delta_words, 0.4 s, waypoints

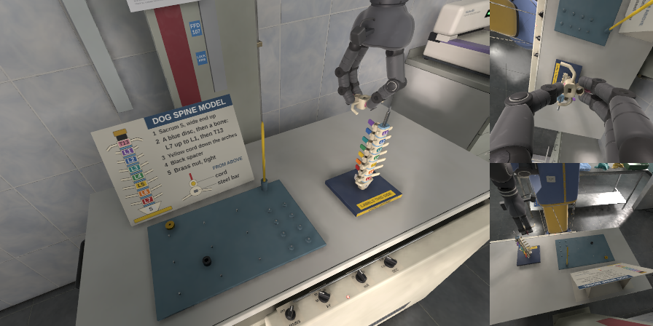R 242 274 500, 0 100 -1, -56 0 83, 24, tips 0 -24 176, 15 22 178, -15 25 178. Base. Camera 616, -6 67 74, 100 9 0

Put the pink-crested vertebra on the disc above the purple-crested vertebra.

R right 66 up 10 away 18 cw 8 close 15t500506498i500496498m500493498 B500500500
